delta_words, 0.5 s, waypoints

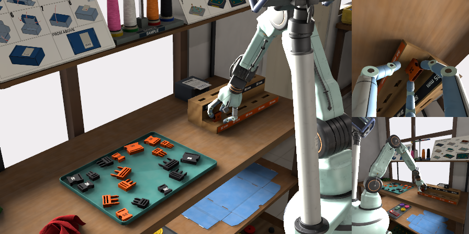R 171 816 1598, -30 90 33, -63 -44 63, 51, tips 0 -32 146, 30 17 147, -29 17 147. Base. Camera 879, 0 46 89, 100 1 0

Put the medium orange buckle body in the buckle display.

R up 13 near 1 tipaway 1 ccw 1 open 3t500496501i500500500m499500500 B500500500
